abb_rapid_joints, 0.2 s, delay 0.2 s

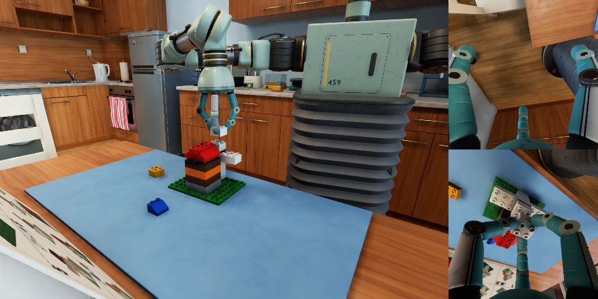R joints 84 71 -73 129 -124 120 122, 362 -322 908, 1 5 -100, 24 97 5, 27, tips 0 -19 144, 20 10 145, -21 10 145. L joints 112 50 -96 95 -118 123 -87, 496 300 1010, 0 0 -100, 0 -100 0, 142, tips 0 82 147, 71 -41 147, -71 -41 147. Torso joints 277. Base. Camera 945 -98 1050, -90 -32 -31, -34 94 0
T_ROB_R: MoveAbsJ [84.3,70.7,-73.4,129.4,-124.4,119.7,122.3], vmax, fine, tool0;
T_ROB_R: g_MoveTo 26.9;
T_ROB_R: Set_thumb [0.0,-19.0,143.6];
T_ROB_R: Set_index [20.4,9.7,145.2];
T_ROB_R: Set_middle [-20.6,9.7,145.1];
T_ROB_L: MoveAbsJ [111.9,49.8,-96.0,95.1,-117.9,123.4,-87.1], vmax, fine, tool0;
T_ROB_L: g_MoveTo 142.1;
T_ROB_L: Set_thumb [0.0,82.0,146.6];
T_ROB_L: Set_index [71.1,-41.1,146.5];
T_ROB_L: Set_middle [-71.1,-41.0,146.5];
Set_torso [276.8];
Set_base [0.0,0.0,0.0];

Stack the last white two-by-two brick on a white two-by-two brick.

T_ROB_R: MoveAbsJ [83.8,72.2,-73.4,129.7,-124.3,119.0,121.1], vmax, fine, tool0;
T_ROB_R: g_MoveTo 12.4;
T_ROB_R: Set_thumb [0.0,-1.9,134.0];
T_ROB_R: Set_index [-9.6,-3.4,126.2];
T_ROB_R: Set_middle [10.2,-2.6,126.1];
Set_base [0.0,0.1,0.0];
